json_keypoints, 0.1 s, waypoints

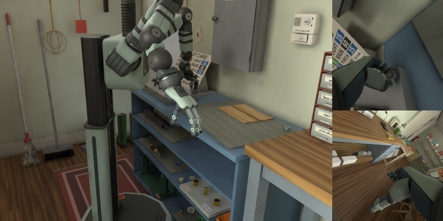R 342 -538 248, 0 0 -100, 77 -64 0, 81, tips 13 -10 103, 18 89 104, 3 90 105, -11 90 102. L 344 489 65, -1 0 -100, -51 -86 1, 20, tips 14 -24 104, 20 -58 105, 4 -55 105, -8 -34 50. Base. Camera 371 -1307 566, -11 94 -33, 99 12 1
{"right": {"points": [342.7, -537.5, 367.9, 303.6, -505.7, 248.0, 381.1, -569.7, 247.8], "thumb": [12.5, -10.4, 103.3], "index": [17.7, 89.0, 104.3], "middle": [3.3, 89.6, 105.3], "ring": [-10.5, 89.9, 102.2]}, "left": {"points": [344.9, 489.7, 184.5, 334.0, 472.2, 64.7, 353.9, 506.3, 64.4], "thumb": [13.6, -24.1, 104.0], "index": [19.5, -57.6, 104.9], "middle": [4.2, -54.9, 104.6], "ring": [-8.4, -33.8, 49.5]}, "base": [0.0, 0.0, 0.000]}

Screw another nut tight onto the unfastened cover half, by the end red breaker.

{"right": {"points": [343.6, -537.1, 368.0, 304.1, -505.6, 248.1, 382.1, -569.1, 247.9]}, "left": {"points": [346.8, 489.3, 184.5, 335.9, 482.0, 64.6, 356.1, 496.6, 64.5], "thumb": [14.6, -48.1, 95.0], "index": [18.8, -46.2, 101.8], "middle": [4.9, -42.8, 99.4], "ring": [-8.4, -34.8, 48.1]}}
